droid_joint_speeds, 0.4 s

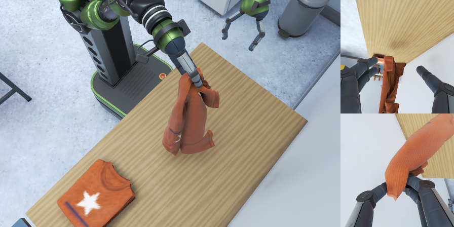R joints 0 2 139 -24 -59 -148, 581 -267 539, 72 -7 -69, -59 45 -67, 0, tips 0 -10 146, 12 6 146, -12 5 146. L joints -5 3 107 25 -60 -152, 565 49 324, 10 -68 -73, 99 16 -1, 80, tips 0 49 146, 12 -48 147, -12 -48 147. Torso joints 816. Base. Camera 706 -540 1102, -20 28 -94, 80 60 1

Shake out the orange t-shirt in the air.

[0.02, -0.04, -0.05, 0.00, 0.07, 0.01, 1.00, 0.000, 0.000, 0.000, 0.000, 0.000, 0.000, 0.000, 0.000, 0.000, 0.00, 0.00, 0.00, 0.00, 0.00, 0.00, 0.37, 0.000, 0.000, 0.000, 0.000, 0.000, 0.000, 0.000, 0.000, 0.000, 0.000, 0.000, 0.000, 0.000]
